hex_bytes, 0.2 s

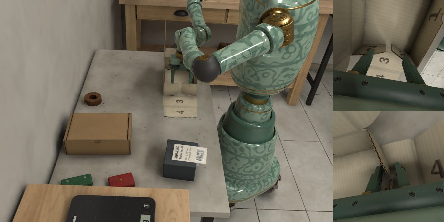R 89 891 1473, -54 84 -1, 0 1 100, 30. L 104 832 1248, -1 100 0, 100 1 1, 66. Base. Camera 911, 3 63 78, 100 -5 0

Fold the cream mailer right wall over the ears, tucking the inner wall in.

8AB8026A7800800800BB47CF7F57FF80080080063F800800800
